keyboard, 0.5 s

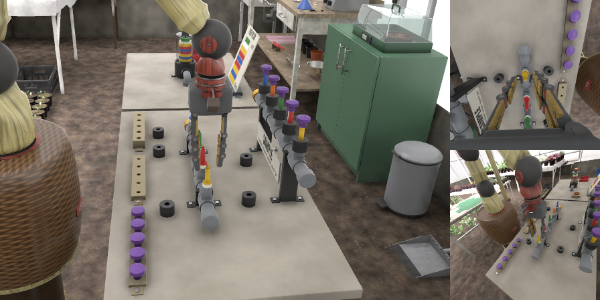R -18 535 989, 0 100 1, -99 0 -14, 39. Camera 697, 2 46 89, 100 -4 0

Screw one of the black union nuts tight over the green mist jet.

> d53 r16 w28 q2 z13
